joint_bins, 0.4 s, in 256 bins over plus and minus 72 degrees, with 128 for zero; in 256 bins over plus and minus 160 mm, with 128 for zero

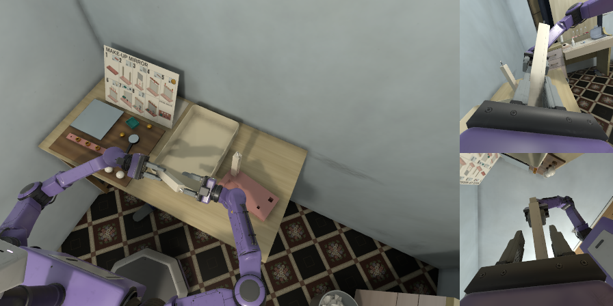R joints 102 63 61 97 35 -71 -122, 508 -144 997, -1 100 0, -87 0 -49, 52. L joints 48 34 127 99 120 50 -113, 505 -49 1000, 0 -100 0, -86 0 -50, 27. Torso joints 675. Base. Camera 236 -387 1935, 43 11 -89, 33 -94 4

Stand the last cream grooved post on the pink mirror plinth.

128 125 129 132 127 137 123 141 128 128 128 128 128 128 128 0 128 128 128 128
